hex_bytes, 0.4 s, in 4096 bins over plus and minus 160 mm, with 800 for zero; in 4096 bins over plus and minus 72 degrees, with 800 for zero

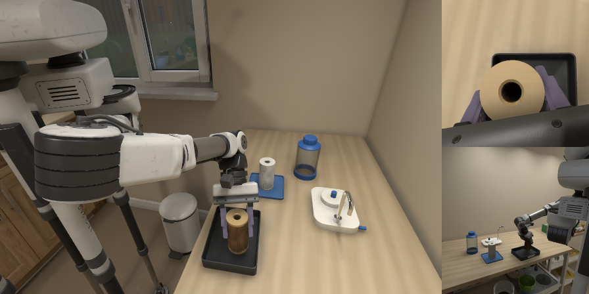R 15 464 371, 1 81 -58, -100 1 -1, 52. Base. Camera 555, -3 50 86, 100 6 0

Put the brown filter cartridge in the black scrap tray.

7787FD8C3800800800529800800800
